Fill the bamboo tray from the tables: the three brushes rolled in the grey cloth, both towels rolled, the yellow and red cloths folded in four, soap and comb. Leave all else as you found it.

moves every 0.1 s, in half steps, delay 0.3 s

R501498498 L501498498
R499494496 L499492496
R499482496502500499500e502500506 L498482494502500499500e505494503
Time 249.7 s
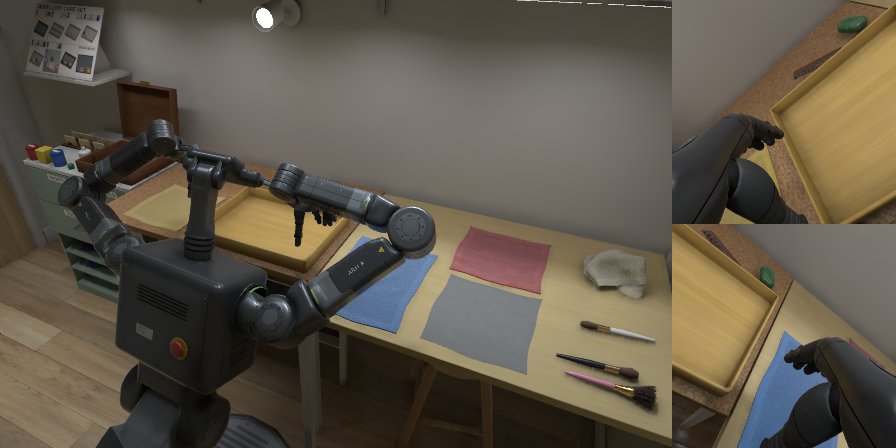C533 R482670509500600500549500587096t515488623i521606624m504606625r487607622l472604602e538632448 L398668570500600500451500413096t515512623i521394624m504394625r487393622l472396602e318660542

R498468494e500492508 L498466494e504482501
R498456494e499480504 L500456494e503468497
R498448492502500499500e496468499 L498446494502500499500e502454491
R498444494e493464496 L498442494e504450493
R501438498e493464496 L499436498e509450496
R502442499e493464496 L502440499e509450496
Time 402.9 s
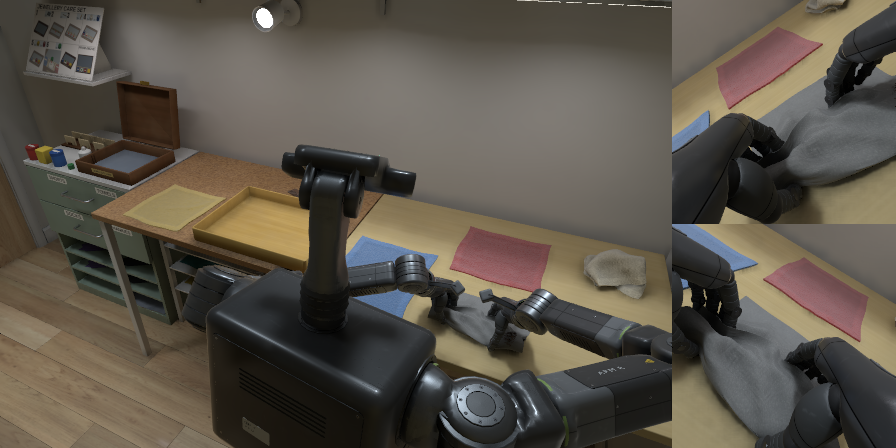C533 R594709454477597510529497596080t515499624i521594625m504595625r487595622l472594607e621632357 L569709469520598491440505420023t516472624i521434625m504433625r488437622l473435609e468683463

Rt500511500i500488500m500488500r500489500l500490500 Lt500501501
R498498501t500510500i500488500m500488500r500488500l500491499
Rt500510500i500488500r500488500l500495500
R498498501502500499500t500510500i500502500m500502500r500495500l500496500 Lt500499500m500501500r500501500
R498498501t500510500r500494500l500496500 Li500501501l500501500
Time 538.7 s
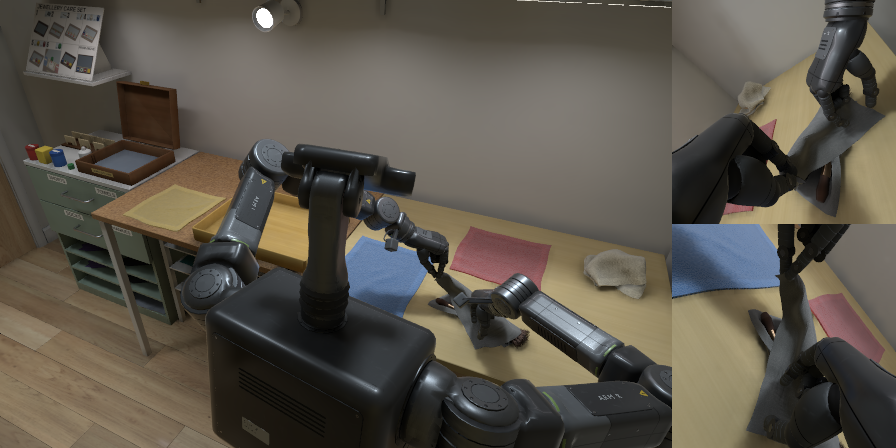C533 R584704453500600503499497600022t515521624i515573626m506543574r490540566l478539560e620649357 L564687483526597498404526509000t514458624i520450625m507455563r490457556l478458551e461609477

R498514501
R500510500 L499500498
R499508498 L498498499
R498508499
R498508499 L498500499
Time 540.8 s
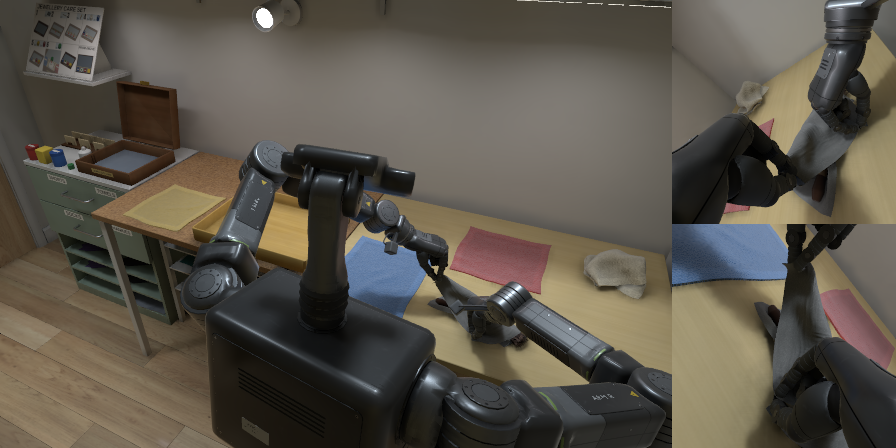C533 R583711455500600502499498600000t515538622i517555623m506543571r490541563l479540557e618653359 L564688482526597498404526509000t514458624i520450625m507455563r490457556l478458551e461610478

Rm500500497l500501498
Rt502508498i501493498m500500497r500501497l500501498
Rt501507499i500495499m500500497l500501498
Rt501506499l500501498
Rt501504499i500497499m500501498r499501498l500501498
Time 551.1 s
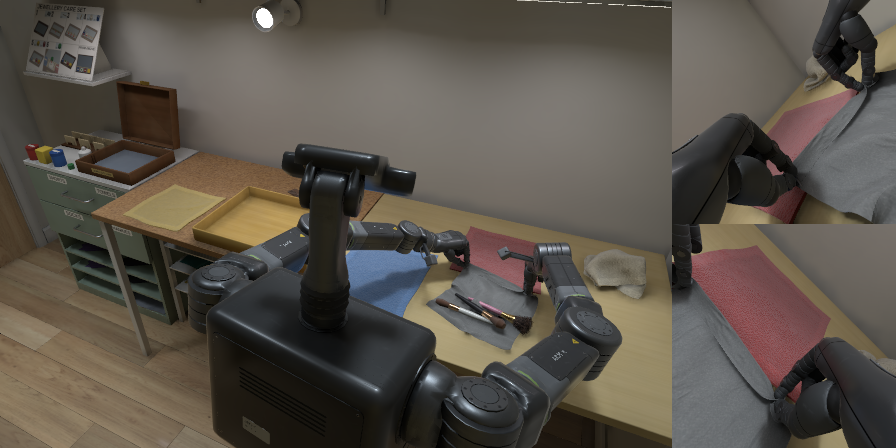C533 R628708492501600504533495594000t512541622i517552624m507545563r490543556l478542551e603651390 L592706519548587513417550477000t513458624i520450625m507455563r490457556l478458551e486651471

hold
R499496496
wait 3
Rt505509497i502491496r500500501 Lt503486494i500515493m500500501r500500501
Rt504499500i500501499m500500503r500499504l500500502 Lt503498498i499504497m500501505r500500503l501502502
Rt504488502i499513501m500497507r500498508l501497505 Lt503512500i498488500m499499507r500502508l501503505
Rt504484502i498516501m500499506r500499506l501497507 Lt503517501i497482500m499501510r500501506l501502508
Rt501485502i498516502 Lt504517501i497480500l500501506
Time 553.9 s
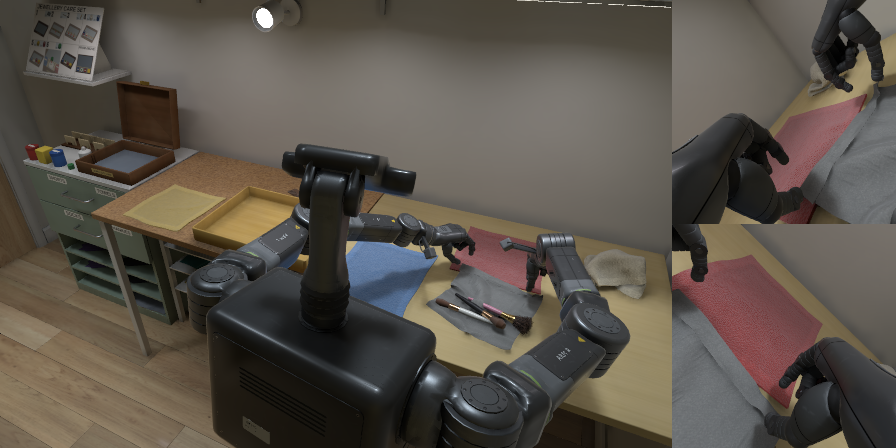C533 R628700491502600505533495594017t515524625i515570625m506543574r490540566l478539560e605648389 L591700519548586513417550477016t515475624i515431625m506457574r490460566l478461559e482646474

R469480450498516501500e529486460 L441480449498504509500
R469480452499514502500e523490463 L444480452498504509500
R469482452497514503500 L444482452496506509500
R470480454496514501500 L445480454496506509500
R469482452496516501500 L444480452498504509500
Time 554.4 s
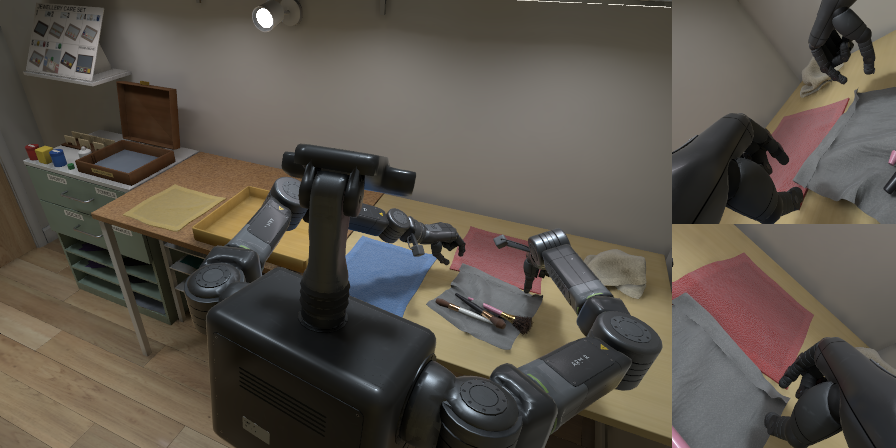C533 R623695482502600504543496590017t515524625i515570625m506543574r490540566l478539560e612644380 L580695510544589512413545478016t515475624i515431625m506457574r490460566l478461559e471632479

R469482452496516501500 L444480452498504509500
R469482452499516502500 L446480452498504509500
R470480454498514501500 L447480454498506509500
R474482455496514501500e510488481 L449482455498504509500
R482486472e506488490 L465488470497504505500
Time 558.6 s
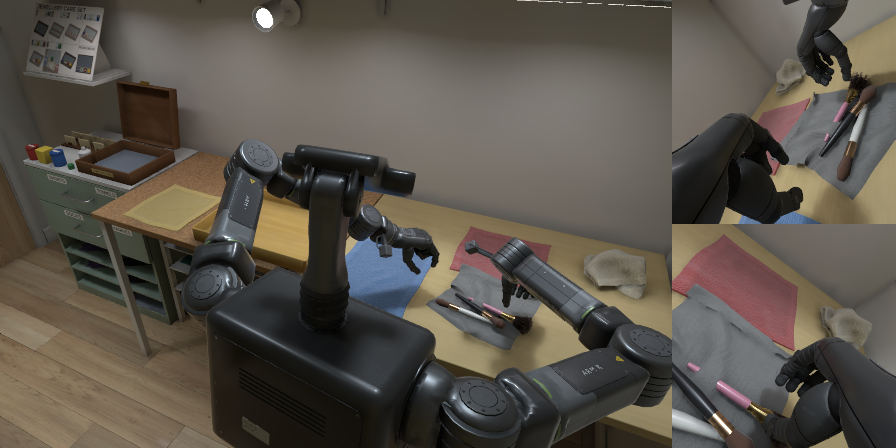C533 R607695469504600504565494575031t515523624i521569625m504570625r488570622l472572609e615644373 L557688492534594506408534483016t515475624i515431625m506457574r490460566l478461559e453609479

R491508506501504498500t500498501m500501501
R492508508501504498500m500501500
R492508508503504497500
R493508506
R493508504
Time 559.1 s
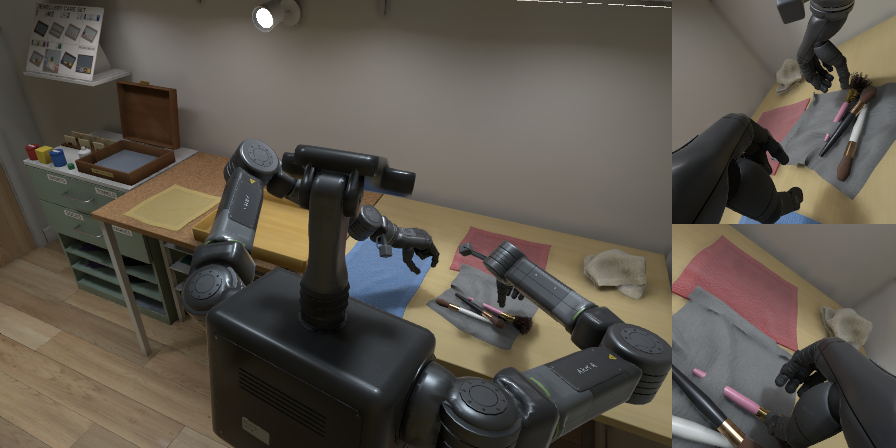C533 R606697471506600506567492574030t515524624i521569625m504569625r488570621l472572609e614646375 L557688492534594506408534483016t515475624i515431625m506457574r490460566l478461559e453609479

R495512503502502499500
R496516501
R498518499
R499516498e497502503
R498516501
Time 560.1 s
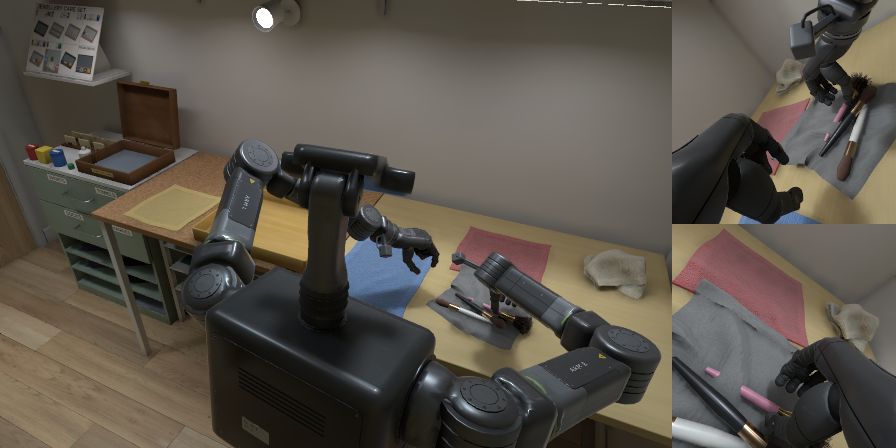C533 R604705473507599507569490572030t515524624i521569625m504570625r488570621l472572609e612650377 L557688492534594506408534483016t515475624i515431625m506457574r490460566l478461559e453609479

R498516499
R498512499
hold
hold
hold
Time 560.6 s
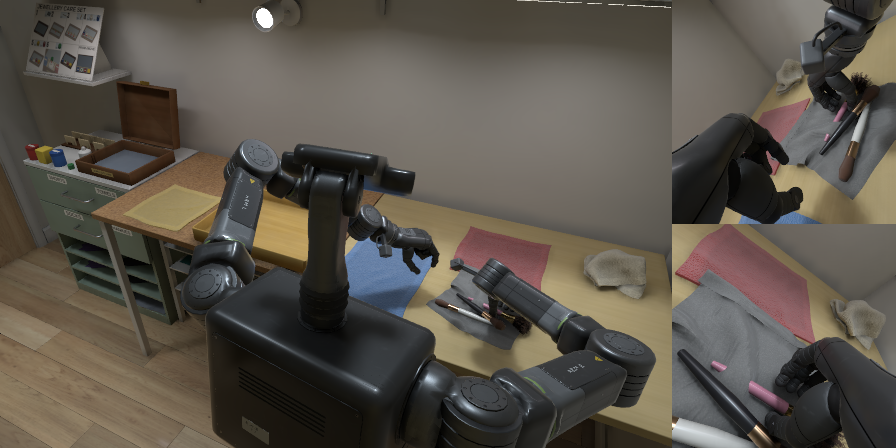C533 R604709474507599507568490572030t515524624i521569625m504570625r488570621l472572609e611652378 L557688492534594506408534483016t515475624i515431625m506457574r490460566l478461559e453609479

Rt500503500i500498500m500498500r500497500l501497500
Rt500505500i500495500m500495500r500495500l501495500
Rl500495500
Rt500505500i500495500m500495500r500495500l500495500
Rt500504500i500495500m500495500r500495500l500495500
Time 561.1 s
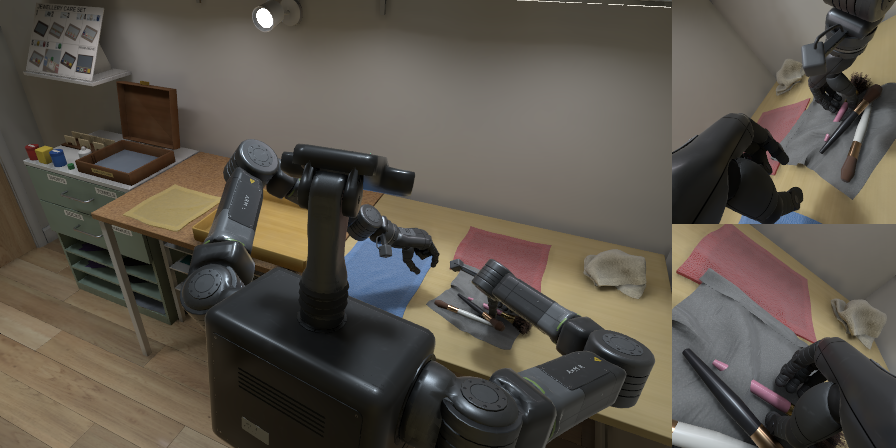C533 R604710474507599507568490572026t515527624i521567625m504568625r488567622l473570609e611652378 L557688492534594506408534483016t515475624i515431625m506457574r490460566l478461559e453609479

Rt500504500i500495500m500495500r500495500l500495500
Rt500504500i500495500m500495500r500495500l500495500
Rt500505500i500495500m500495500r500495500l500495500
Rt501500500i500495500m500495500r499500500l500495500
Ri500500499m500495500r500501500l500495500
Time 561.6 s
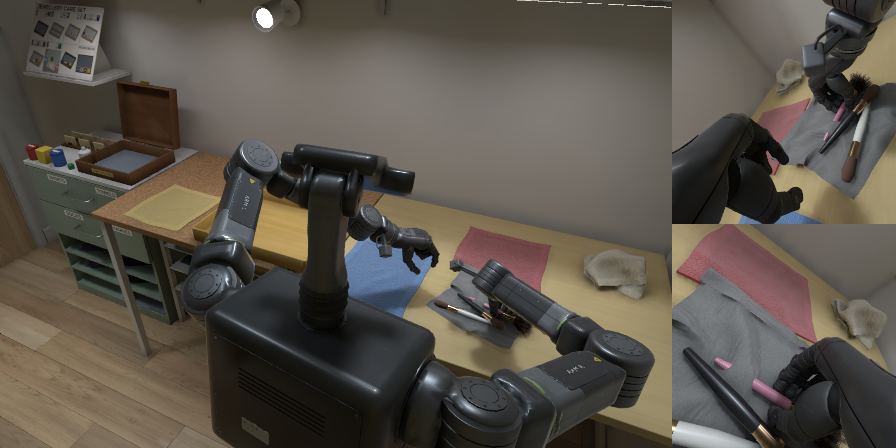C533 R604710474507599507568490572013t515532625i521560625m504560625r488560622l472562609e611652378 L557688492534594506408534483016t515475624i515431625m506457574r490460566l478461559e453609479

Rt501506499i500497499m500499500r500499499l500494500
Rt501511497i500495498m500499498
Rt501514496i500493498m500498498
hold
hold
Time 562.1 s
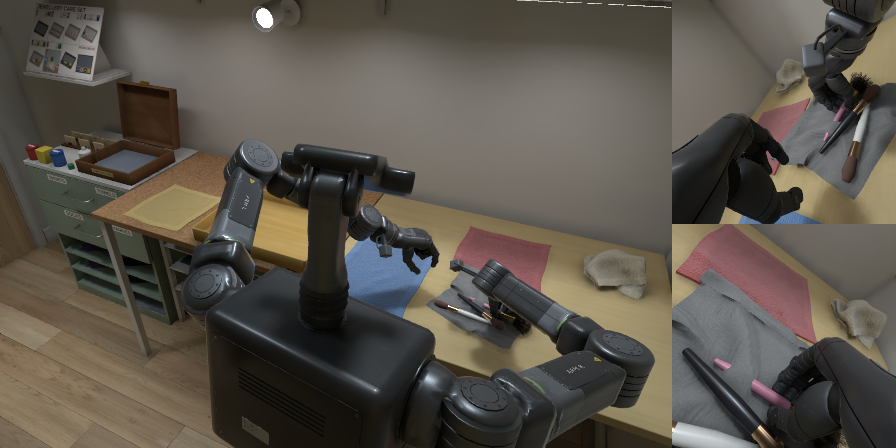C533 R604710474507599508568490572011t515532625i521558625m504557626r487559621l472555609e611652378 L557688492534594506408534483016t515475624i515431625m506457574r490460566l478461559e453609479

hold
R503496497
R507494494
R510494489
R511494487
R511496487
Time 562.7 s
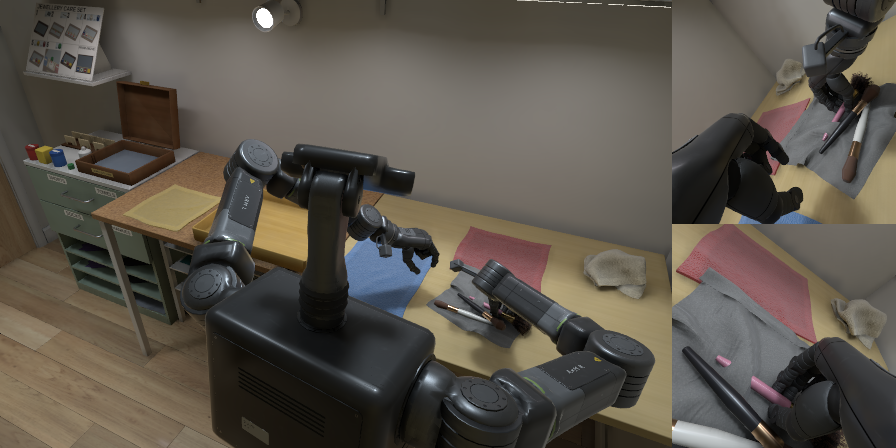C533 R604710473507599507568490572009t515533624i521558626m504557625r487559621l472554609e611652378 L557688492534594506408534483016t515475624i515431625m506457574r490460566l478461559e453609479

R513496486
R511496487
R511496487
R511496487
R513496486
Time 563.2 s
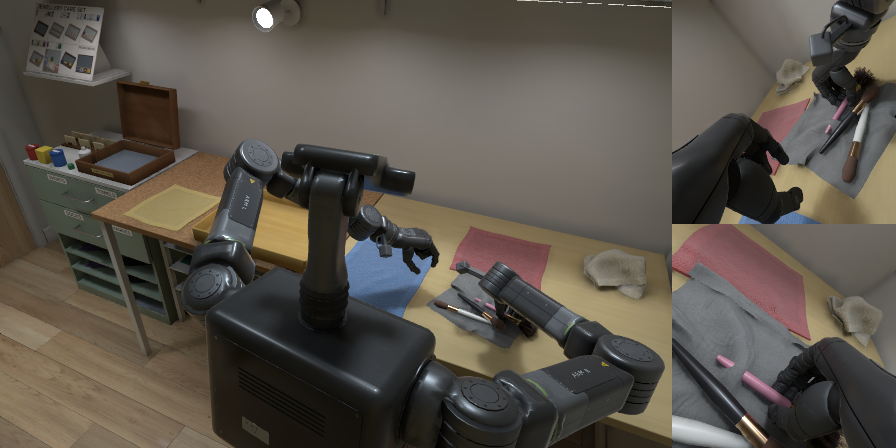C533 R607709470507599508568490572009t515533624i521558626m504557625r487559621l472554609e613652374 L557688492534594506408534483016t515475624i515431625m506457574r490460566l478461559e453609479

R513496486
R513498486
R511498487
R511496487e506492490
R511496487e508490490
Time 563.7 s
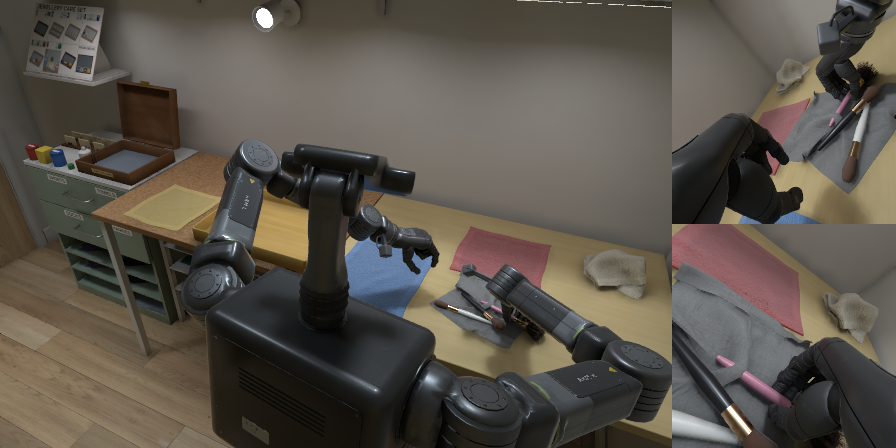C533 R610709468507599508568490572009t515533624i521558626m504557625r487559621l472554609e614652371 L557688492534594506408534483016t515475624i515431625m506457574r490460566l478461559e453609479

R513494488
R508492492
R505484495
R501480496
R501480496
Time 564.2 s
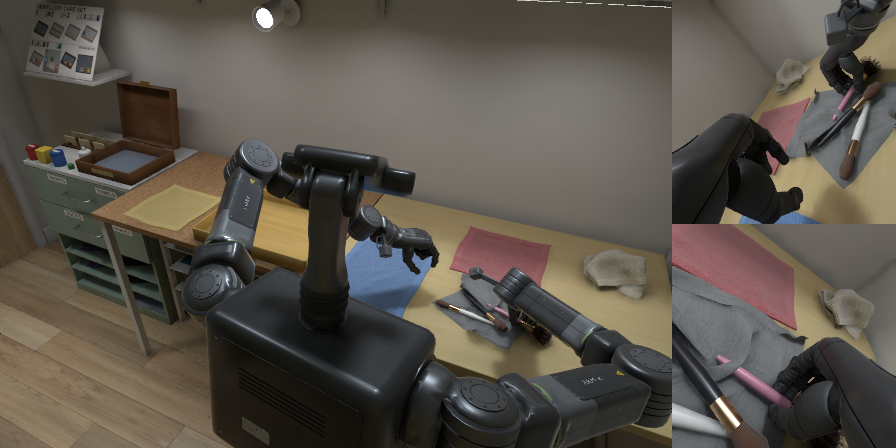C533 R613709465507599507568490572009t515533624i521558626m504557625r487559621l472554609e616650368 L557688492534594506408534483016t515475624i515431625m506457574r490460566l478461559e453609479

R501480498
R501482498
hold
hold
hold
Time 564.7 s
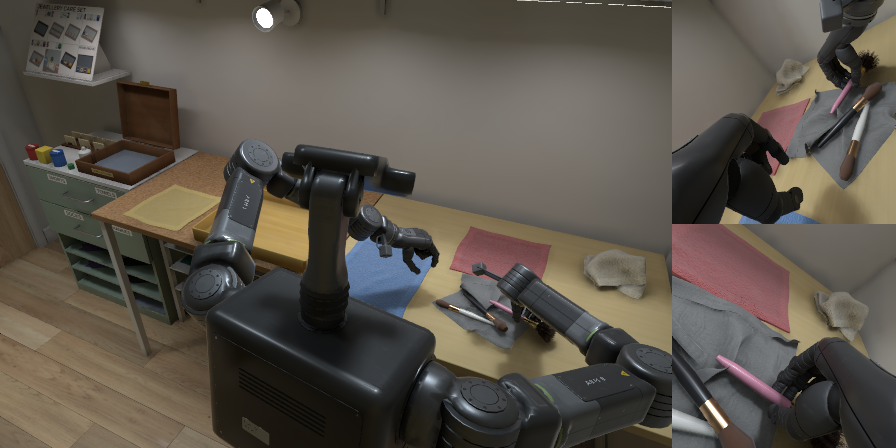C533 R614705464507599508568490572009t515533624i521558626m504557625r487559621l472554609e617649367 L557688492534594506408534483016t515475624i515431625m506457574r490460566l478461559e453609479

hold
R490496509500502500500
R482494517500504500500
R477492524500506500500
R477494524499506498500
R477494524499506498500
R477494523500506500500
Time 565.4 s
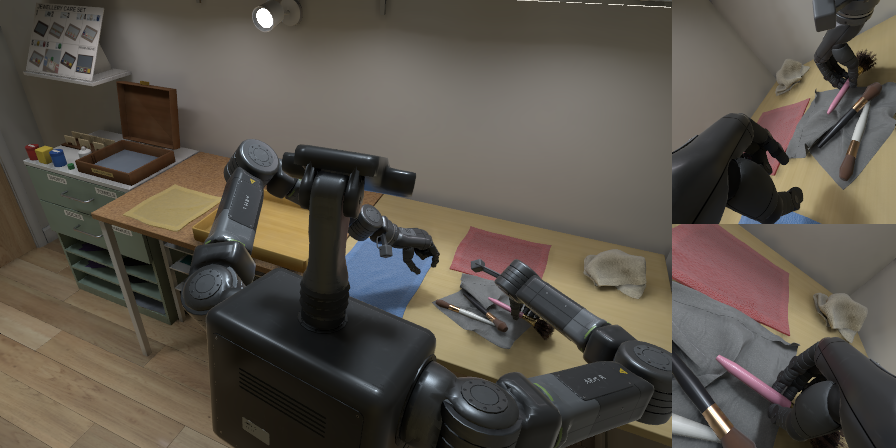C533 R613704466507599507569490571009t515533624i521558626m504557625r487559621l472554609e616649369 L557688492534594506408534483016t515475624i515431625m506457574r490460566l478461559e453609479

R477492524500506500500
R479492524500506500500
R477492524502506499500e481496532
R479494522502506499500e481496532
R482500517
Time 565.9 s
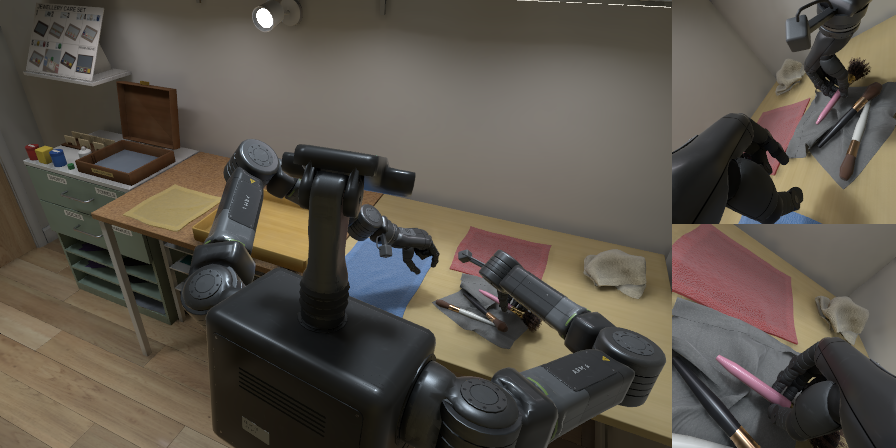C533 R607703472508600506573490568009t515533624i521558626m504557625r487559621l472554609e612649377 L557688492534594506408534483016t515475624i515431625m506457574r490460566l478461559e453609479

R487506512
R490508509500502500500
R492508508
R492508508
R490508509
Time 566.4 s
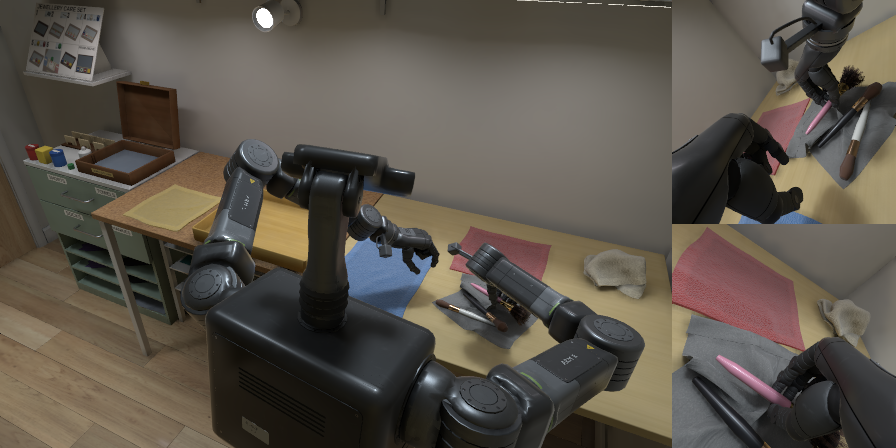C533 R603703477508599507575490565009t515533624i521558626m504557625r487559621l472554609e609649383 L557688492534594506408534483016t515475624i515431625m506457574r490460566l478461559e453609479

R493508506500502500500
R498510501
R499512498
R499512496
R499512498
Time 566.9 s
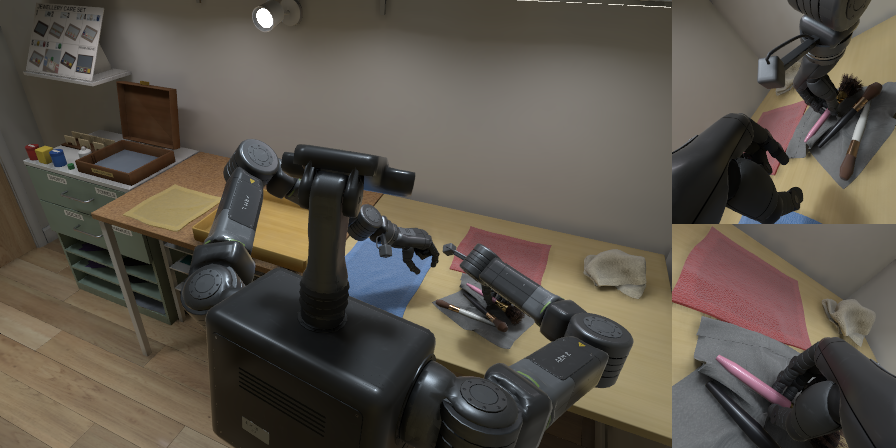C533 R601705480508599507576490564009t515533624i521558626m504557625r487559621l472554609e606651386 L557688492534594506408534483016t515475624i515431625m506457574r490460566l478461559e453609479

R499510498
R499506498
hold
hold
hold
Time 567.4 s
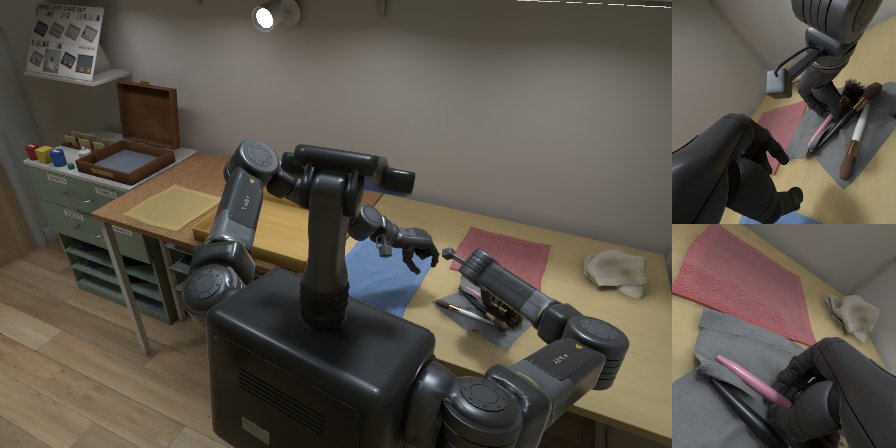C533 R601709480508599506577490563009t515533624i521558626m504557625r487559621l472554609e606653386 L557688492534594506408534483016t515475624i515431625m506457574r490460566l478461559e453609479

Rt500507498i499497499m500500499r500502500l500503500
Rt500500499i500503500m500505500r500505500l499508500
Rt500494500i500507500m500508500r500506500l500511500
Rt500493500i500507499m500508500r500506500l500512500
Ri500506499m500505500
Ri500503500
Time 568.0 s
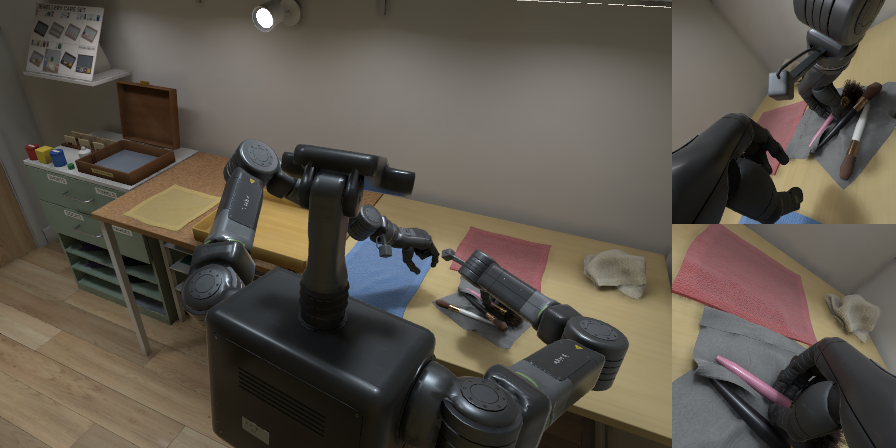C533 R601709480508599506577490563014t515533624i521561626m504562625r487563621l472560609e606653386 L557688492534594506408534483016t515475624i515431625m506457574r490460566l478461559e453609479

Rt500499500i500501500l500502500
hold
Ri500499500
hold
hold
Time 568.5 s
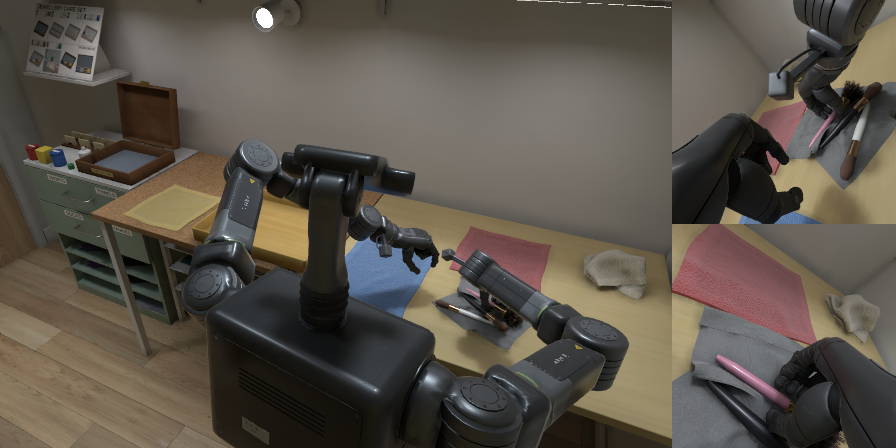C533 R601709480508599506577490563025t515527624i521567625m504567625r487566621l472569609e606653386 L557688492534594506408534483016t515475624i515431625m506457574r490460566l478461559e453609479

R499488498
R499478498
R499470496
R499470496500502500500
R499470496
R499472496500504500500e501482504
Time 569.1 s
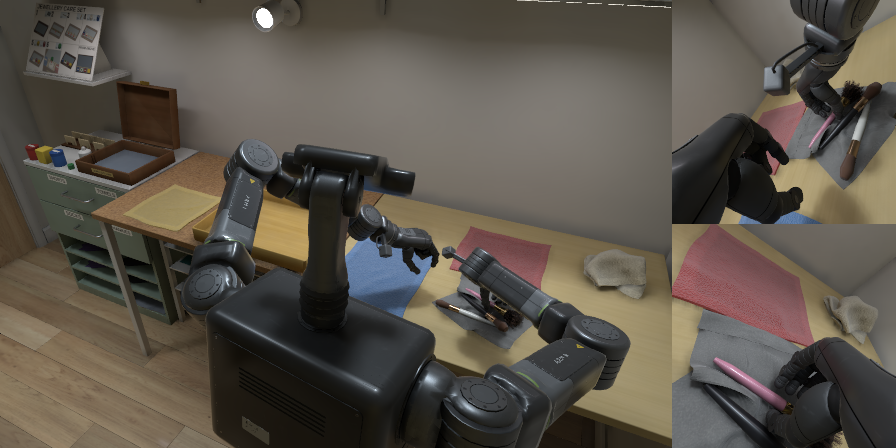C533 R601706480508599506577490563024t515527624i521566625m504567625r487566621l472569609e606652386 L557688492534594506408534483016t515475624i515431625m506457574r490460566l478461559e453609479

R497476488500506500500
R495480481499510502500
R491486473497512503500
R491486473499514502500
R490486476499514502500
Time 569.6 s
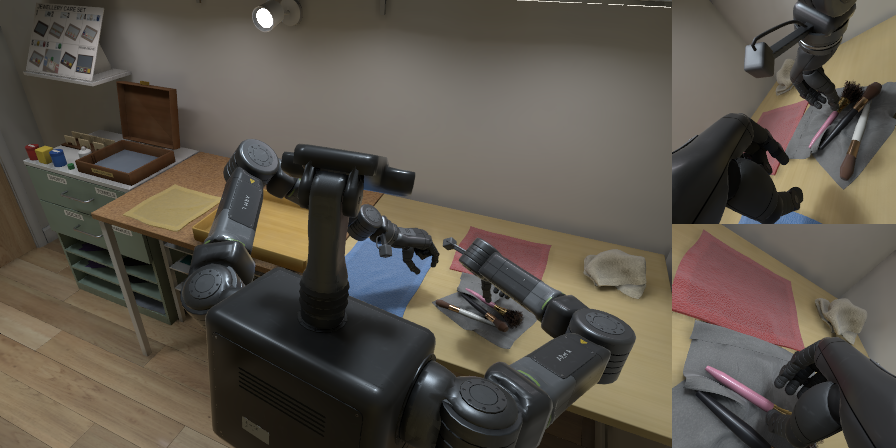C533 R601701478508599506579490561024t515527624i521566625m504567625r487566621l472569609e607648386 L557688492534594506408534483016t515475624i515431625m506457574r490460566l478461559e453609479

R492486477499514502500
R494490485
R498494492
hold
hold
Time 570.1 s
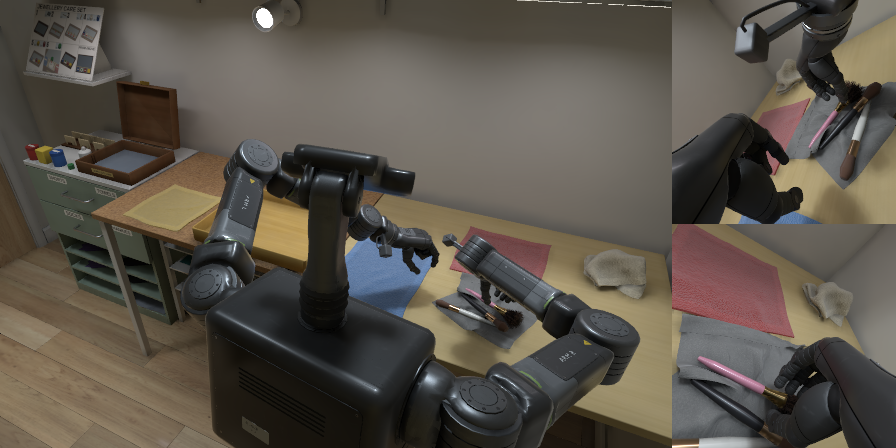C533 R598698473506600504585493551024t515527624i521566625m504567625r487566621l472569609e608648385 L557688492534594506408534483016t515475624i515431625m506457574r490460566l478461559e453609479

R498496486500492500500t500505500i500496500m500495500r500495500l500495500 L507502488501504504500t500495500i500504500
R499496471501482498500 L515506478500510506500
R500496461503478497500i500496500m500495500l500494500 L519508470500514506500i500504500
R502498460505476497500t500504500i500495500m500495500r500495500l500494500 L519510468500514506500t500496500i500504500
R499496463503478497500t500504500m500495500r500495500l500494500 L519512468500514506500t500496500i500504500
R499496465503476497500i500495500m500495500r500495500l500494500e525492454 L519510470500514506500i500505500
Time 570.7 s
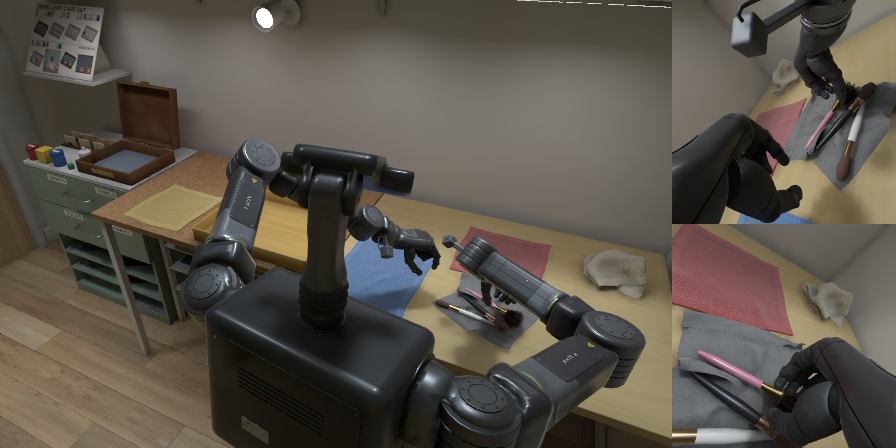C533 R598697469507600505582492557017t515531624i521563625m504563625r487562621l472565609e611648380 L559689490532595505406532487011t515471624i515434625m506457574r490460566l478461559e457608478

R499496465503478497500t500504500i500495500m500495500r500495500l500494500 L518510473500512506500t499496500i500505500
R501496465503478497500t500504500i500495500m500495500r500495500l500494500 L517510471500512506500t500496500i501505500
R499496463503478497500t500504500i500495500m500495500r500495500 L517510471500514506500t500496500i501505500
R499496463503476497500t500504500i500495500m500496500r500496500 L517510469500514506500t500496500i501505500
R499496463503476497500t500504500 L517510469500514506500t500496500i500505500
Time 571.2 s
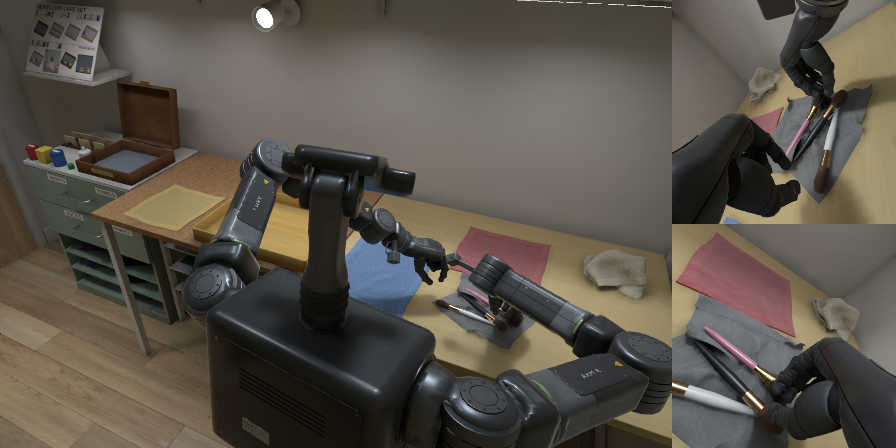C533 R599697461508599509570488570006t515535624i521557625m504556625r487556622l472557609e616647370 L563692483527596501404527497004t515466624i515439625m506456574r490460566l478461559e463608477

R500496467503478497500t499504500 L517510471500512506500t500496500i500505500
R500502475503486497500t500503499i499497499m500498499 L515512478501508504500t500495500i500505500
R498510486t500508497i499494498m500498499 L512514484t500496499i501504499
R496516493t501510496i499493497m500497498 L512514489500500500500t501490496i502511496m500500498r500500498l501500499
R494516493t501504499i500497499m500499500 L512514489t501490497m500500497r500500497l501499497
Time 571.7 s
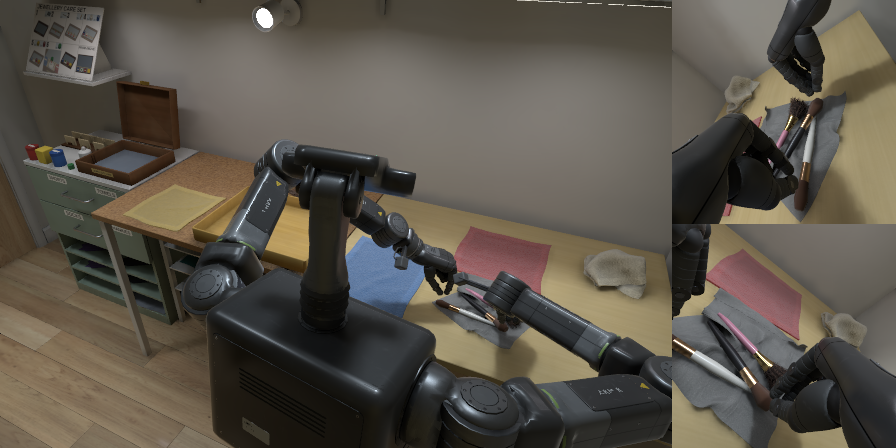C533 R598696453509599514555484582000t515540625i521552626m504551625r487551622l472553609e620646357 L567695476521598498403522508000t515460624i516446626m506456574r490460566l478461559e471608475

R494516493t501503499i500497499 L511514487t500496499i499500500
R496514493 L511516487i500499500l500499499
R496514493 L513516486t500496499i500497501m500500501r500500501l500500501
R496514493e498502501 L511516487t500495499i501500500m500500502r500500502l500501502
R494516493 L511514487t500496499
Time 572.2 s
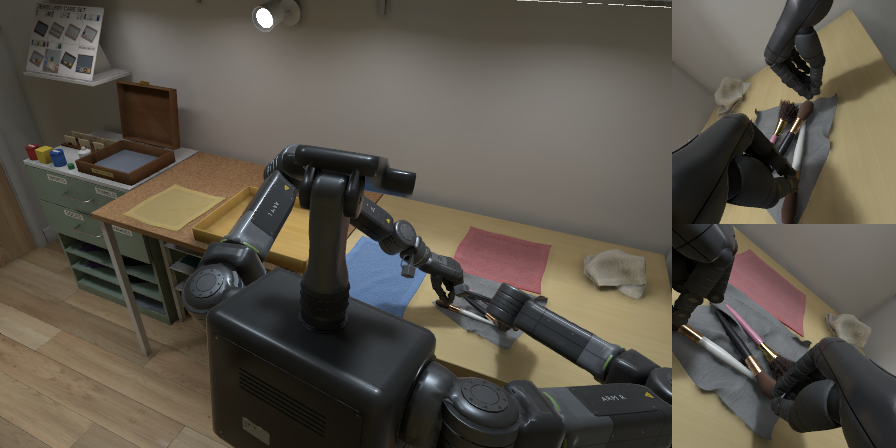C533 R598701450509598515552483583000t515541624i521551626m504550625r487551622l472553609e621648354 L571700472520598498403521509000t515461625i517450625m506456571r490460563l479460556e476611474

R494514493 L509514487t500494498i500503499
R495516495 L506514492i500502499m500500499
R499514498 L503514497t500495498r500500499
R498514499 L500514500t500496499i500501500
R498514499 L498514499t501498499i500499500m500500501r500499500
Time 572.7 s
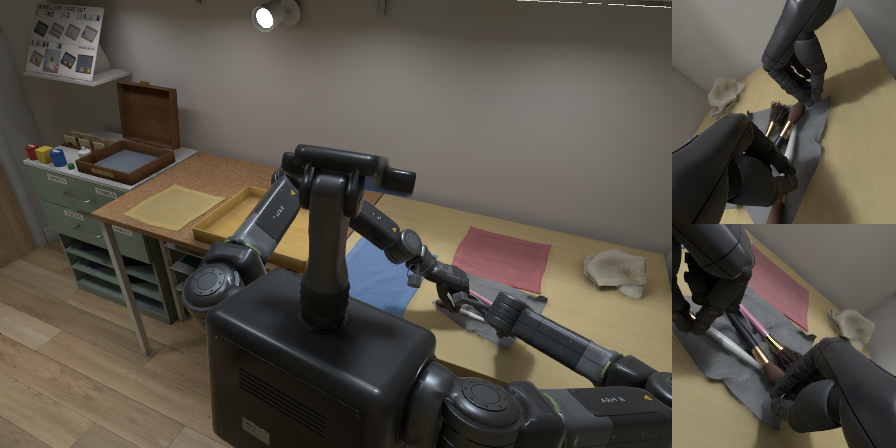C533 R597705449509598515552483583000t515541624i521551626m504550625r487551622l472553609e620649353 L574704469520598498403521509000t515460625i517449626m506456573r490460565l479461558e479614474

R498512499 L498512499t501497499r500500501
R498512501 L498514499t501494498i501502499
R498512501 L500514500t500496499i500500499r500501500
R498514501 L500512500i500499500r500500499
Rt501505498i500495498m500498499r500496500l500496500 L499506498t501489497i501506497
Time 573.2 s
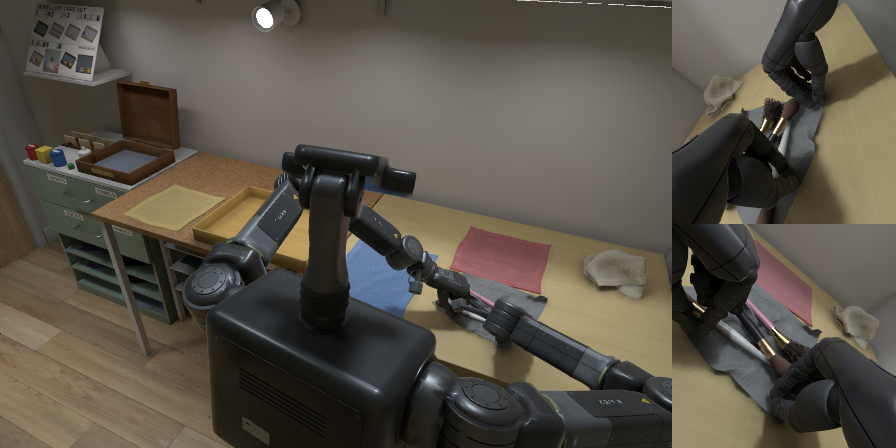C533 R597709449509598515552483583000t515541624i521551626m504550625r487551622l472553609e620652353 L575708469520598498403521509000t515461625i517449625m506456573r490459564l479461558e480617474

Rt501509497i499493497m500497499 L498506499t501483495i502513495m500500497r500499498l501499498
Lt503478492i503517492r500500497
Lm500500497r500500497l501499497
Lt503479493i502517492m500500497r500500497
R499506498 Lm501500497r500500497l500500498
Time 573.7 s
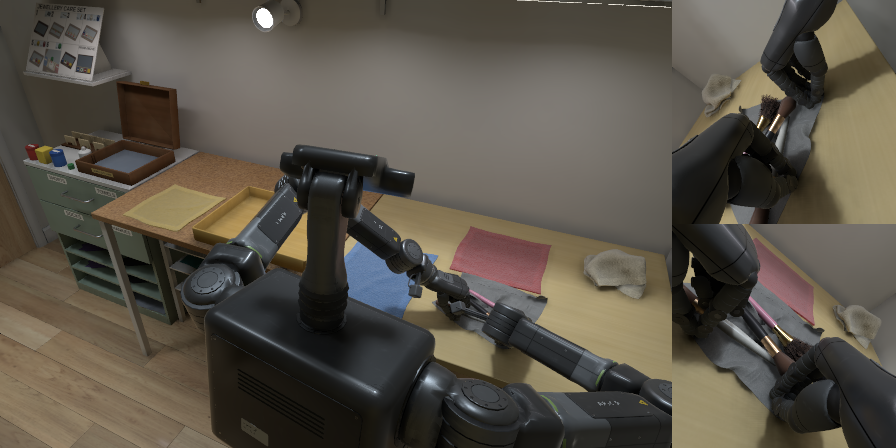C533 R597710449509598515552482583000t514543623i521551625m504549625r487547622l472549610e620653353 L575710469521598498403521509000t514460625i519451625m506456572r490459563l479461557e481620474

Lt504480493m501500497l500500498
Lm500500497r500499497l500500498
Lm500500497l500499498
Lm500500497r500499498l500499498
Lm500499498r500499498
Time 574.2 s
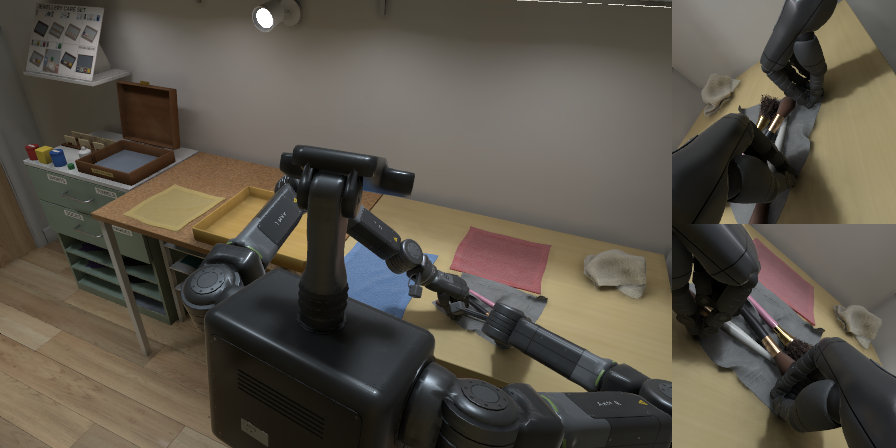C533 R597710449509598515552482583000t514543623i521551626m504549625r487547622l472549609e620653354 L575710469521598498403521509000t513457625i517449626m507456567r490460560l479460554e481620474

Lm500499498l500499499
Lr499499499l500499499
Lr499499499
hold
hold
Lr500499500
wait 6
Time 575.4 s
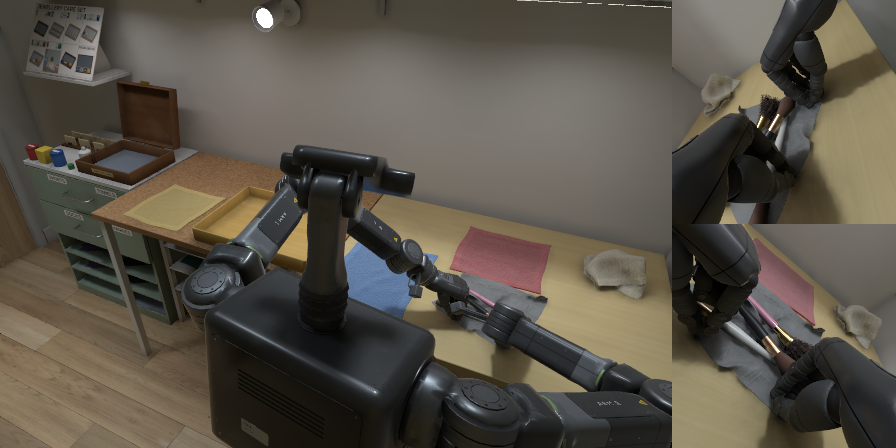C533 R597710449509598515552482583000t514543623i521551626m504549625r487547622l472549609e620653354 L575710469521598498403521509000t511456624i517449625m507455563r490457556l478458551e481620474

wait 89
R502506493 L496502493
R503506489498498501500 L494502485500498500500
R504506484498496501500 L493502479499498498500
R504506483 L492502475499498498500
R503506481499496498500 L490502476499498498500
R501506481 L490502478500496500500
R501506481498496501500 L493502479
R502506483498496501500 L492502477499498498500
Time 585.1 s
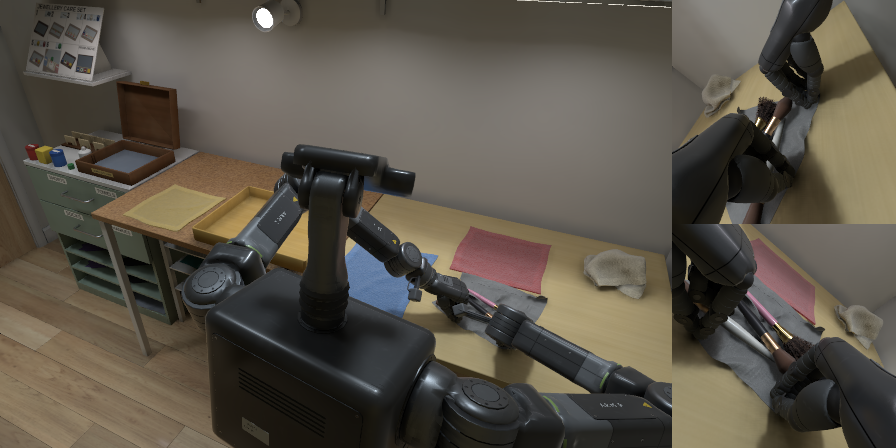C533 R598710447508598515551483584000t514544623i521552626m504549625r487547622l472549609e620652351 L574710466522598498403522508000t510456624i517449625m507455563r490457556l478458551e480619475

R504506483 L492502475499498498500t506490496i502512496e500500500
R502506483500496500500 L492502477m500500501r500501501l501501501e505494497
R504506483 L492502477500498500500i502512496m500500502r500501502e505494497
R503506481498496501500 L492500477499498498500t505494498i501508497m500499500r500500499l501500500
R502506483 L492500477498496499500t504498499i501503499m500500502r500500501l500500501
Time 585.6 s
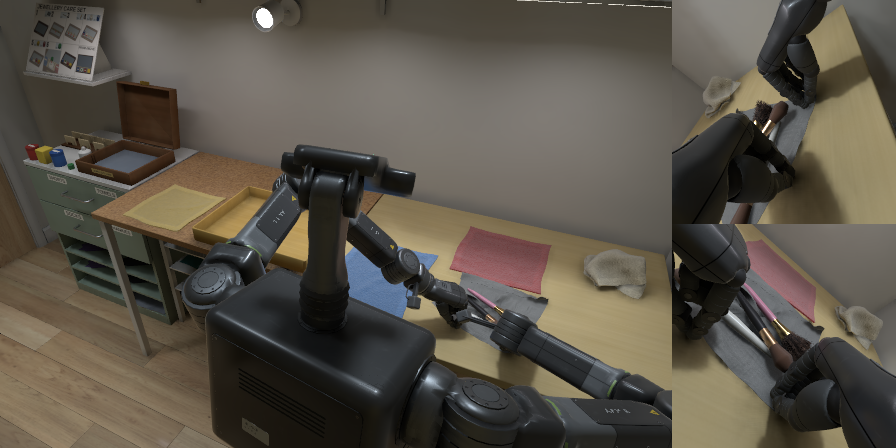C533 R598710444509598515548482586000t514544623i521552626m504549625r487547622l472549609e621652347 L573710461523597499403523506000t510455624i517448626m507455563r490457556l478458551e479619475

R502506483498496501500 L492502477t504500500i501499500m500501504r500501503l500501503
R502506483 L492502477500498500500t504500500m500502507r500502506l500502505
R503506481498496501500 L492502477499498498500i500498501m500501507r500502506l501502505
R501506481498496501500 L492502477499496498500m500500505r500501505l501501504
R504506483498496501500 L490502478t503495498i500502499m500500503e499510502
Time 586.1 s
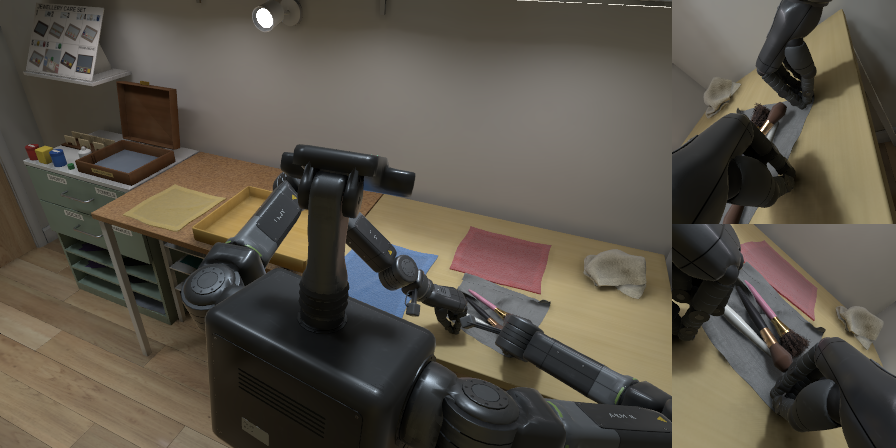C533 R599710440508598516545482588000t514544623i521552626m504549625r487547622l472549609e622650342 L571710456524597499403524503000t511459624i518450625m506456566r490458559l478460553e480617474

R502506483 L490502478500498500500t504482493i503517493m500500498r500499498l500499499e499508502
R504506483500496500500e502492483 L490502478500498500500t504482493m500500497r500500497l501500497
R502506483 L493500479499498498500t503498499i501500500r500500497l501500497
R502506483498496501500 L493500479499498498500t505501500i501495501m500500498r500500498l500499499
R501506487498498501500 L495500487i501496501m500500501r500500501l500500501
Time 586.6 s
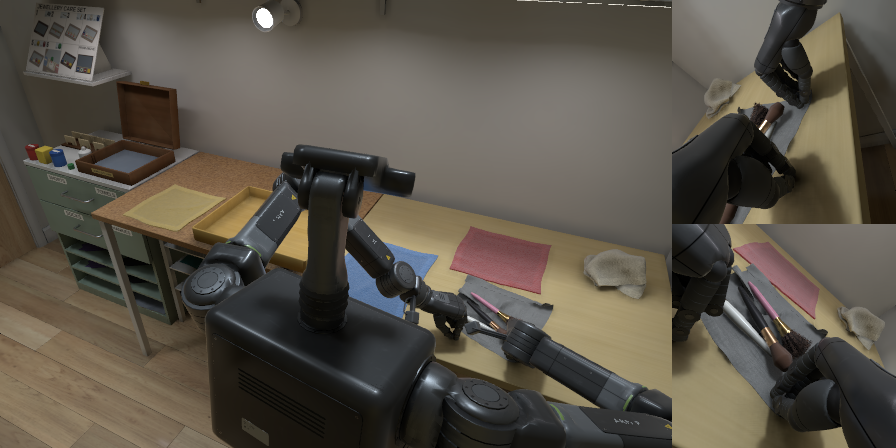C533 R600710437507598516542483589000t514544623i521552626m504549625r487547622l472549609e622649338 L570710451525597500403525501000t510458623i517452625m506457571r490459563l479461557e479618475

Lt504497499i502502499m500500501l500500501
Lt503494498i502506498m500500501r500500501
Lm500500497r500499498l500499498
Lt502497499i500503499
hold
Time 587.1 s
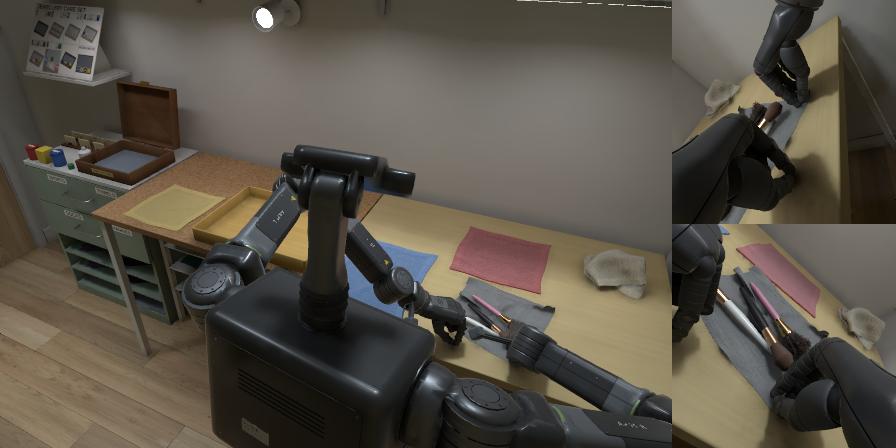C533 R600710435507598516540482590000t514544623i521552626m504549625r487547622l472549609e622648336 L569710448526597500403526499000t512458623i518448626m506457570r490460562l479461556e479619475

hold
L500500500t502498499m500500501
hold
Li500502499
Ll500500501
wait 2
R499494498498502501500t501504498i500494498m501500499r500502500l500502500 L497486503t501501500i500501500r500500501
R499480498496504501500t501495500i500503500m500508500r500509501l498509501 L495474503t501510502i500492502m500500503r500500502l501500501
